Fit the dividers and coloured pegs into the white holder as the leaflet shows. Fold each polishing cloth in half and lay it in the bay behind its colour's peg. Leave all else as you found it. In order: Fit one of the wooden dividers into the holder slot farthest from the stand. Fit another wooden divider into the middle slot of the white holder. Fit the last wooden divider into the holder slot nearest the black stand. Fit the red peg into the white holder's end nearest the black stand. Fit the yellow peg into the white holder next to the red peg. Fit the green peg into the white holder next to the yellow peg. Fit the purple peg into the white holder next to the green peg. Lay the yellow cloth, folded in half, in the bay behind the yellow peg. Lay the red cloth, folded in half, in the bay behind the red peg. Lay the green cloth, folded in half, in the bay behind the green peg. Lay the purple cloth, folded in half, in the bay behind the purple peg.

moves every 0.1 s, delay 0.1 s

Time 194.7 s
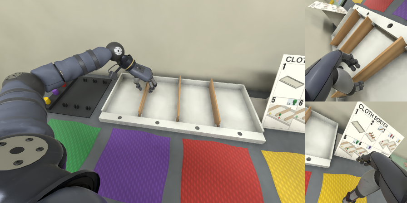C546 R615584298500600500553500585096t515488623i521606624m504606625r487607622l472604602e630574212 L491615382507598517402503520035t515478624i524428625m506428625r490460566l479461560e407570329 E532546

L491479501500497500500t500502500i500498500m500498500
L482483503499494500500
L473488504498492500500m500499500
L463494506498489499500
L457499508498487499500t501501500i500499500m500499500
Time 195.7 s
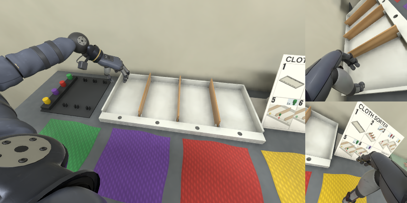C546 R615584298500600500553500585096t515488623i521606624m504606625r487607622l472604602e630574212 L456606388502599513401504484041t515481624i524425625m506425625r490460566l479461560e390558315 E532546

L453501508498486500500t500501500i500499500m500499500
L453501508498486500500
L453501508498486500500
L454501508498486500500e493494489
L454500508498486500500t500501500
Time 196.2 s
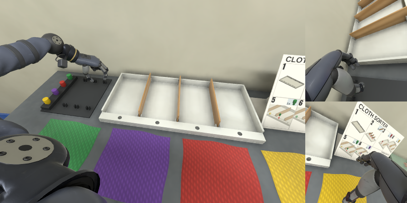C546 R615584298500600500553500585096t515488623i521606624m504606625r487607622l472604602e630574212 L431607392500600509409504458043t515482624i524424625m506424625r490460566l479461560e384550307 E532546

L454500508498487500500
L453501508497487500500i500499500m500499500
L453501508497486500500
L453501508498486500500
L453501508498486500500
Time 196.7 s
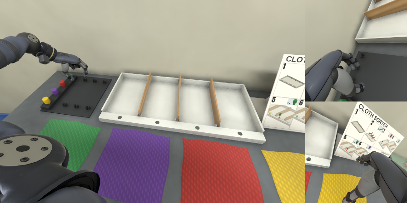C546 R615584298500600500553500585096t515488623i521606624m504606625r487607622l472604602e630574212 L405607397500600504423502436044t515483624i524424625m506423625r490460566l479461560e383548304 E532546

L454501508498486500500
L458503508498487500500
L463505507498489500500t500501500
L472508505499492500500
L481512503499494500500
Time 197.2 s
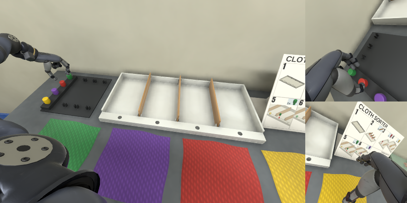C546 R615584298500600500553500585096t515488623i521606624m504606625r487607622l472604602e630574212 L382609400500600501440501420044t515483624i524423625m506423625r490460566l479461560e384551307 E532546

L489516501
L496518501500499501500
L499517500
L500515500
L501511500
